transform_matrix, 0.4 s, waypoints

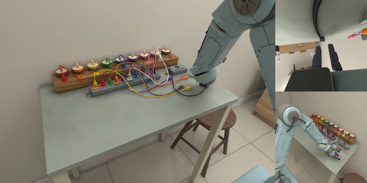R 517 -175 825, 32 -70 -64, 91 42 0, 18. Base. Camera 91 419 1244, 71 -38 -60, -45 -89 2
matrix: -0.271 0.910 0.316 0.517 0.585 0.416 -0.696 -0.175 -0.765 -0.004 -0.645 0.825; gripper: 0.018
base: 0.000 0.000 0.000

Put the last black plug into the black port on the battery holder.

matrix: -0.286 0.900 0.329 0.522 0.580 0.436 -0.689 -0.187 -0.763 -0.006 -0.646 0.809
